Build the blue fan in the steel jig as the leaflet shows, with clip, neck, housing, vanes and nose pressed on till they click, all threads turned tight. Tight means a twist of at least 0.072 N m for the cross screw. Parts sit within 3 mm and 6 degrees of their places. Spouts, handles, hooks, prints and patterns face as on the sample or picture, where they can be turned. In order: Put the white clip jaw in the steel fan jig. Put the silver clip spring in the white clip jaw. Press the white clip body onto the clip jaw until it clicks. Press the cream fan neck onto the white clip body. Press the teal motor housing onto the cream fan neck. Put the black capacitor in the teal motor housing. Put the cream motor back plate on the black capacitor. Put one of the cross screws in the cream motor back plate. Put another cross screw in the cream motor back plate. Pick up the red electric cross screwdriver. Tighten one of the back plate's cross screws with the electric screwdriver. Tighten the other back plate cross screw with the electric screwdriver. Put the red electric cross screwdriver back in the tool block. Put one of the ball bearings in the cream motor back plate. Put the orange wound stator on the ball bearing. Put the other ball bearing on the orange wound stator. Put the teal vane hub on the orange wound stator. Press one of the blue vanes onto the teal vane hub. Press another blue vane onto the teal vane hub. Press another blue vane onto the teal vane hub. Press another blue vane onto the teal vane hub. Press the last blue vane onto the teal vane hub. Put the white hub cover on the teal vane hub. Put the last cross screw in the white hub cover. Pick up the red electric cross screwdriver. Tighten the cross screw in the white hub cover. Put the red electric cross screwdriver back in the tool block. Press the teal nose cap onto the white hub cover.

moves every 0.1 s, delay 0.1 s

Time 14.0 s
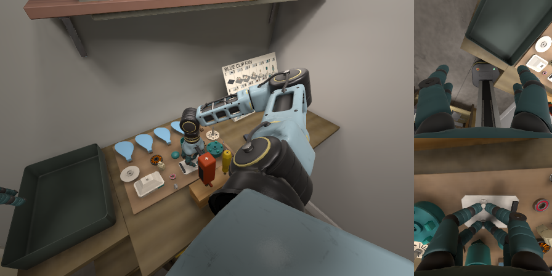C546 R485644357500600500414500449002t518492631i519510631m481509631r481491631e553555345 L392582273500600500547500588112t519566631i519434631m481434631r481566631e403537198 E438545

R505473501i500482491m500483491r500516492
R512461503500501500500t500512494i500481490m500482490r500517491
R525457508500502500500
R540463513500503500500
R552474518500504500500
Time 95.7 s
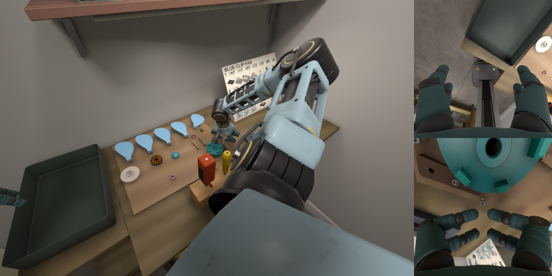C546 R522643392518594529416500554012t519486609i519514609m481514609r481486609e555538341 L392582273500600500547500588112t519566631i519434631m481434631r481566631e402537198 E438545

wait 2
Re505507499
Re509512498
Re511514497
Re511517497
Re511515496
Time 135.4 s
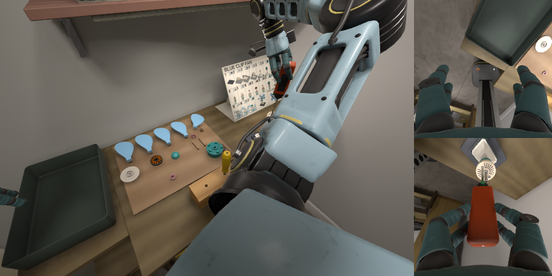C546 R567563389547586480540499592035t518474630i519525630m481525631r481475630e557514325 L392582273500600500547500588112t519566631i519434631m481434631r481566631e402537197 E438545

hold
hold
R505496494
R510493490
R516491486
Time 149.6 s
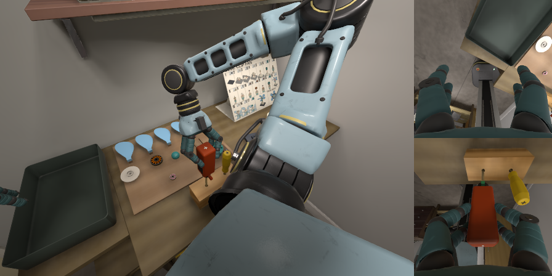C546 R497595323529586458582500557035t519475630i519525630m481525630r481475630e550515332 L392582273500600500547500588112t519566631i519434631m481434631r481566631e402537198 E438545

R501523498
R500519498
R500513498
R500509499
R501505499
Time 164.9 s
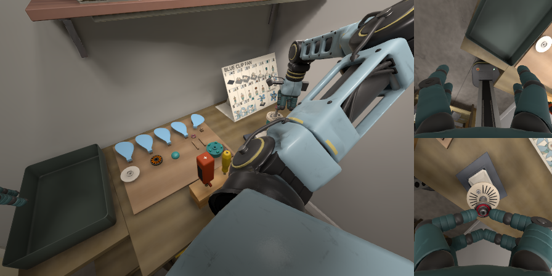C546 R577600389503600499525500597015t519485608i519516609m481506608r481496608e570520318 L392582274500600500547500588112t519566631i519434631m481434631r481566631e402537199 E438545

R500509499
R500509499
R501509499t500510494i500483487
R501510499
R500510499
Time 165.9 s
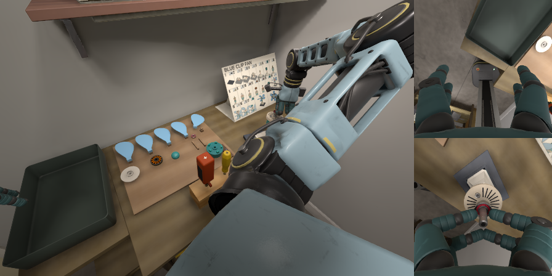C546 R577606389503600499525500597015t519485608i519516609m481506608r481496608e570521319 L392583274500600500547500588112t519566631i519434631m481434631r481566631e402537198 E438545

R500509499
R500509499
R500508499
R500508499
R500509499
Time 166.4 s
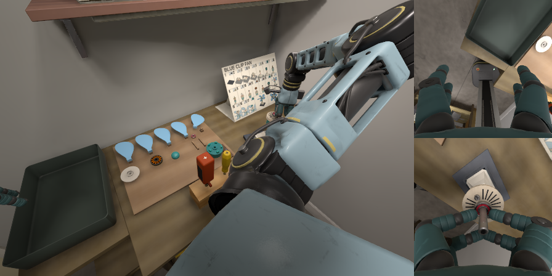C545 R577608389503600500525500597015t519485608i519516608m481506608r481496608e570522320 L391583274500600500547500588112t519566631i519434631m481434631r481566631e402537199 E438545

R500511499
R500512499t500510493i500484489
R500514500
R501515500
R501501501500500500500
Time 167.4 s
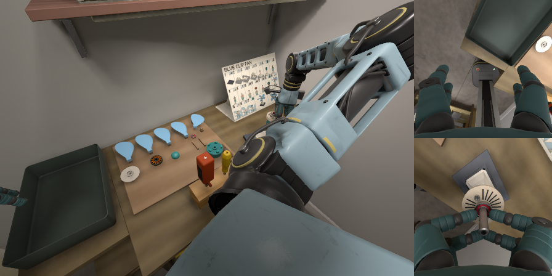C546 R577608389503600500525499597015t519485607i519516608m481506608r481496608e570522320 L391583274500600500547500588112t519566631i519434631m481434631r481566631e402537199 E438545

R500501499499500499500t500508495i500487492m500490492r500510491
R500499498t500503498i500495497m500496497r500504497
Rt500499500i500501500m500501500r500499500
R500499499t500497500i500503500m500503500r500497500
Rt500495500i500506500m500505500r500495500
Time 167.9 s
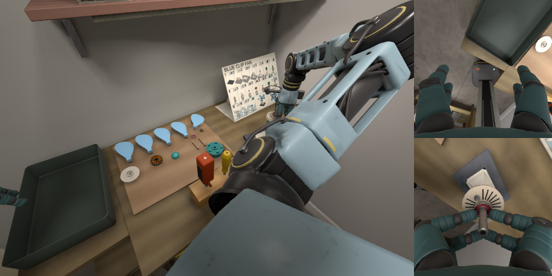C546 R577608389503600499525500597015t519484607i519516608m481507608r481494608e570522319 L391582273500600500547500588112t519566631i519434631m481434631r481566631e402537198 E438545

R500498499t500490502i500511503m500516500r500483500
Rt500494502i500507502m500515501r500483501
R501498498t500496501i500503501
R501497498
R501495498m500503500
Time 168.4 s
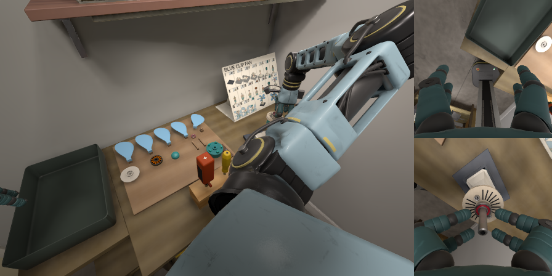C546 R577608389504600499525500597032t519476609i519524609m481522609r481477609e570522319 L391582273500600500547500588112t519566631i519434631m481434631r481566631e402537198 E438545

R500491499
R500487499
R500482499
R500479498
R500483498
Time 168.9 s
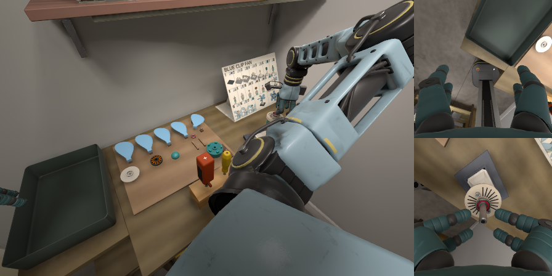C546 R577603389504600499525500597032t519476609i519524609m481524609r481476609e570520318 L391583273500600500547500588112t519566631i519434631m481434631r481566631e402537198 E438545

hold
hold
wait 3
Ri500501500
R501499499t500495507i500505507m500505507r500495507
Rt500483517i500518517m500518517r500482517
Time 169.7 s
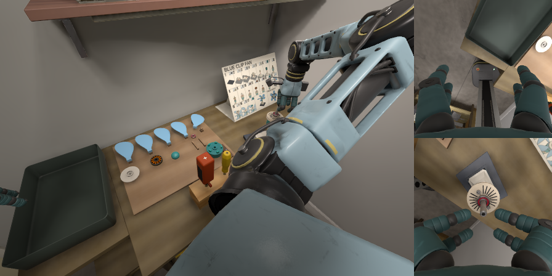C546 R577600389504600499525500597032t519476609i519524609m481524609r481476609e570519317 L391583273500600500547500588112t519566631i519434631m481434631r481566631e402537198 E438545

Rt500469521i500532521m500532521r500467521
Rt500466515i500533516m500533516r500467516
Rt500477507i500527507m500527507r500473507
Rt500487500
Rt500495500m500507500
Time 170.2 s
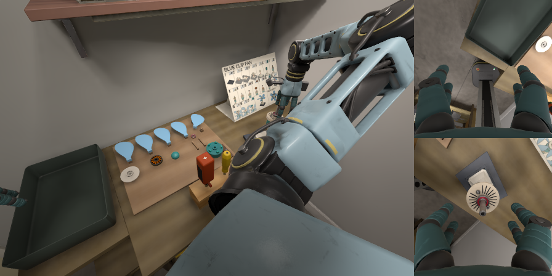C546 R577600389504600499525500597104t519439631i519559631m481559631r481441631e569519317 L391583273500600500547500588112t519566631i519434631m481434631r481566631e402537198 E438545

hold
R499499498t500505500i500493500m500493500r500506500
R493495498500499500500t500512500i500487500m500487500r500512500
R483492498500496499500
R467495498500489498500t500511500i500489500m500488500r500511500
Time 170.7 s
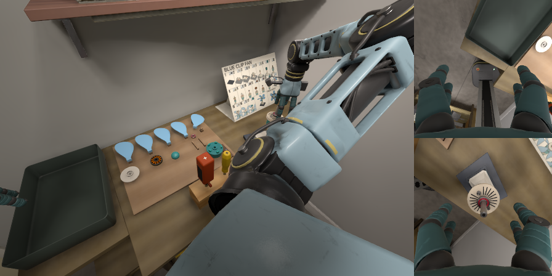C546 R576599389504600499524500597099t519442632i519557631m481558631r481442632e569519317 L391583273500600500547500588112t519566631i519434631m481434631r481566631e402537198 E438545

R452502498500481497500t500511500i500488500m500488500r500511500
R441509498500472496500t500511500i500488500m500488500r500511500e487493510
R437514498500466495500t500511500i500488500m500488500r500511500
R435517497500463494500t500504500i500495500m500495500r500510500
R434518496501462494500t500504500i500495500m500495500r500504500
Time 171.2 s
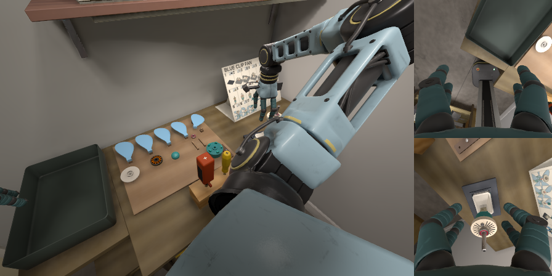C546 R554602389511599501489500599067t519458631i519541631m481541631r481457631e565516319 L391583273500600500547500588112t519566631i519434631m481434631r481566631e402537198 E438545

R435517495502462495500t500503500r500504500
R435517493503462496500t500505499i500491499m500491499r500507499
R435517492504462496500t500502500i500499500m500499500r500502500
R435517491505462496500t500508499i500488499m500488499r500512499
R436517490505462496500t500499500i500503500m500503500r500498500e482512522
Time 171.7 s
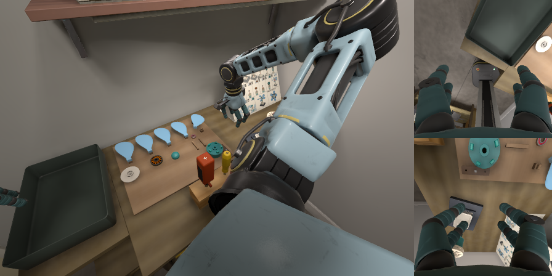C546 R525610387516598512436501577057t519463631i519536631m481536631r481464631e559518327 L392583273500600500547500588112t519566631i519434631m481434631r481566631e402537198 E438545

R436517489505462497500i500503500e482515523
R437518487505462498500
R437518485506462499500
R438518483506462499500
R439517482507462500500
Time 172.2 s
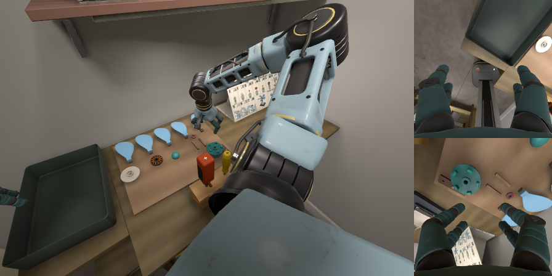C546 R494619382508595529403501524060t519462631i519538631m481538631r481462631e551527339 L392583273500600500547500588112t519566631i519434631m481434631r481566631e402537198 E438545

R439517480507462500500
R441517479506463501500e490549520
R450515481505468502500
R461512485505475502500e501564509 Le500502501
R470509488504479502500e507589499
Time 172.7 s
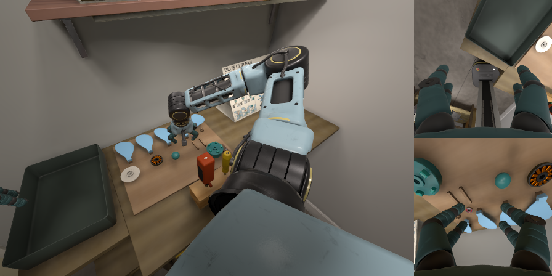C546 R472625375492593536403501476060t519462631i519538631m481538631r481462631e547543346 L392583273500600500547500588112t519566631i519434631m481434631r481566631e403537198 E438545

R472509489504481502500e504591493
R462512484504475503500e491581490
R451516479505469503500e478563491
R444518476505468503500
R446519477504472503500
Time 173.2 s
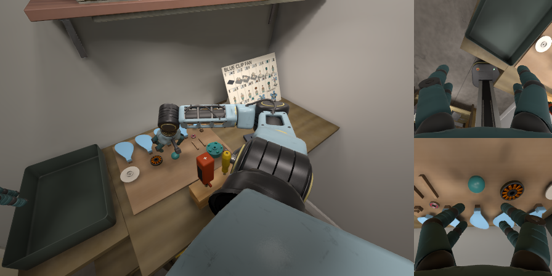C546 R454631369475590535418500443060t519462631i519538631m481538631r481462631e546576345 L392583273500600500547500588112t519566631i519434631m481434631r481566631e402537198 E438545

R458519482503481503500
R473517488502489502500
R487511493501495501500
hold
hold
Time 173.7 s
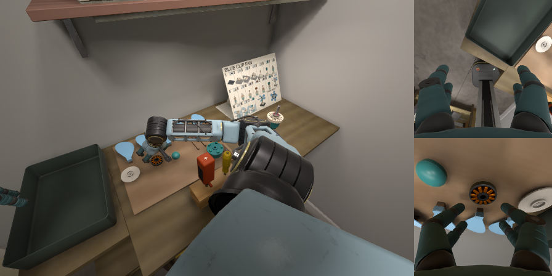C546 R440638363465588532433500426060t519462631i519538631m481538631r481462631e536589342 L392583273500600500547500588112t519566631i519434631m481434631r481566631e403537198 E438545

hold
hold
hold
R501500499
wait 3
R501499499
Re499488507
Re498476513
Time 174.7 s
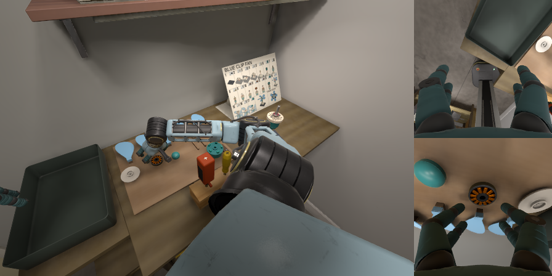C546 R440638363465588531433500425060t519462631i519538631m481538631r481462631e536590342 L392583273500600500547500588112t519566631i519434631m481434631r481566631e403537198 E438545

Re497469516
Re496469514
R501499499e496471512
Re496476509
Re495477508
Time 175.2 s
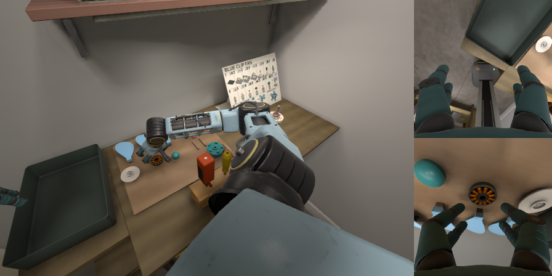C546 R440638363465588532433500426060t519462631i519538631m481538631r481462631e535578347 L392583273500600500547500588112t519566631i519434631m481434631r481566631e403537198 E438545

Re495481506
Re495483505
hold
hold
hold
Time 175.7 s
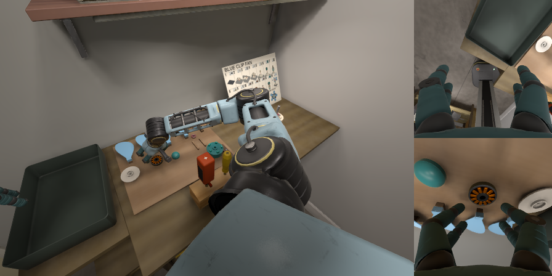C546 R440638363465588532433500426060t519462631i519538631m481538631r481462631e533569350 L392583273500600500547500588112t519566631i519434631m481434631r481566631e403537198 E438545

hold
R501505499
R501510499
R501513498
R500512498
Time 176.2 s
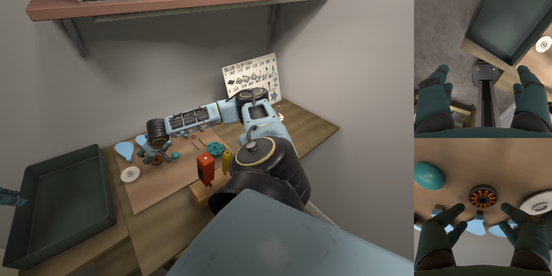C546 R440640363465588531433500426060t519462631i519538631m481538631r481462631e533570350 L392583273500600500547500588112t519566631i519434631m481434631r481566631e403537198 E438545

R500510499
R500507499
R501504499
hold
hold
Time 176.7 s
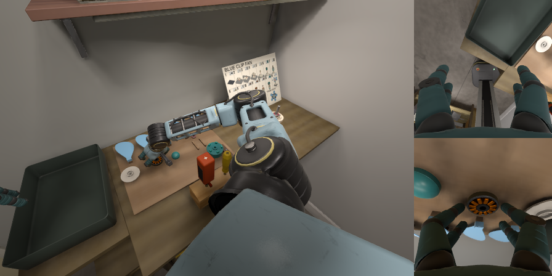C546 R440644363465588531433500426060t519462631i519538631m481538631r481462631e532571350 L392583273500600500547500588112t519566631i519434631m481434631r481566631e403537198 E438545

hold
R500499498t500512500i500488500m500488500r500512500
hold
Rt500512500i500488500m500488500r500512500
Rt500499500i500501500m500488500r500512500
Rt500506498i500490498m500493498r500508498
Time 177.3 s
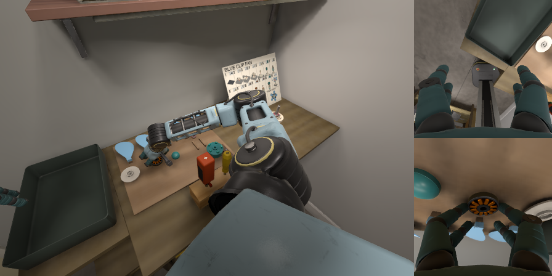C546 R440644363465588531433500426048t519469632i519533632m481527631r481473631e532571350 L392583273500600500547500588112t519566631i519434631m481434631r481566631e403537198 E438545

Rt500519494i500471491m500477491r500524491
Rt500531489i500455480m500465481r500535480
Rt500532487i500452476m500465479r500535478
Rt500534486i500449473m500476485r500524484
Rr500521486
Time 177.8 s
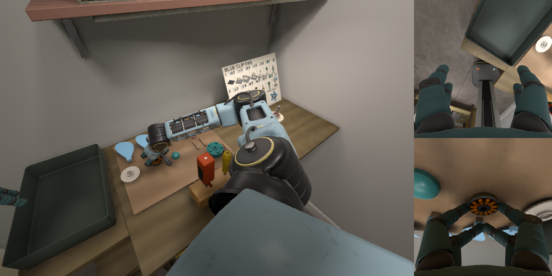C546 R440644363465588531433500426045t519471630i519532631m481505624r481495624e532571350 L392583273500600500547500588112t519566631i519434631m481434631r481566631e403537198 E438545

Ri500449474m500479487
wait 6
R504490499500501500500
R510481500500503500500
R523473503500510500500
R535470505500517500500
R543472507500523500500
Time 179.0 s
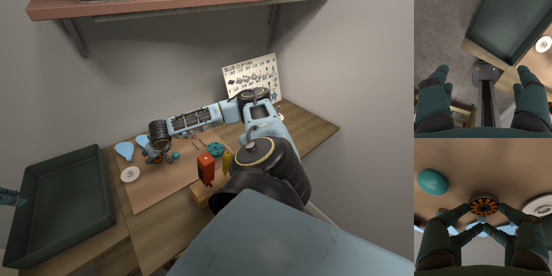C546 R443639364466588533430500428045t519471630i519532631m481505624r481495624e535569350 L392583273500600500547500588112t519566631i519434631m481434631r481566631e403537198 E438545

R546475507500527500500
R546478507500530500500
R546479507500531500500
R546479507500532500500
R547479508500532500500
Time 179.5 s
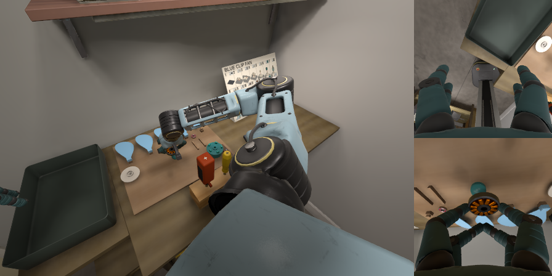C546 R464628368483588544406499465045t519471630i519532631m481505624r481495624e548558347 L392583273500600500547500588112t519566631i519434631m481434631r481566631e402537198 E438545

R547479508500531500500
R547479508500531500500
R547479507500531500500
R547479508500532500500
R547479508500532499500
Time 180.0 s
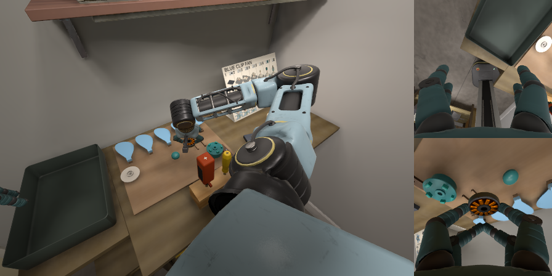C546 R483620371501588547400499505045t519471630i519532631m481505624r481495624e556551343 L392583273500600500547500588112t519566631i519434631m481434631r481566631e402537198 E438545

R547479508499532499500e516490488
R547479508499531500500
R546479508500531500500
R547479508500531500500
R547479508500532499500
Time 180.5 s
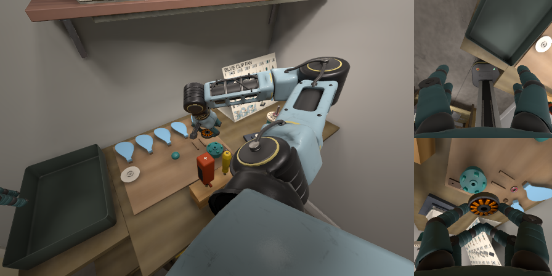C546 R503612375522589541413499549045t519471630i519532631m481505624r481495624e564545337 L392583273500600500547500588112t519566631i519434631m481434631r481566631e402537198 E438545

R547479508500532499500
R546479508500531500500
R546479508501531500500
R547479508501531500500
R547479508500531499500e509497489
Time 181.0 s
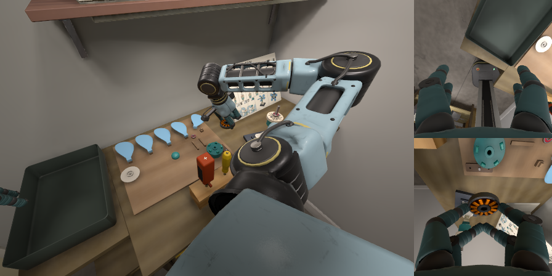C546 R523603378538589526445499583045t519471630i519532631m481505624r481495624e570540330 L392583273500600500547500588112t519566631i519434631m481434631r481566631e402537198 E438545

R547479509500530500500
R547479509500530500500
R547479508500530499500e502486492
R547479508500531499500e497479494
R547479508501531499500e495478495
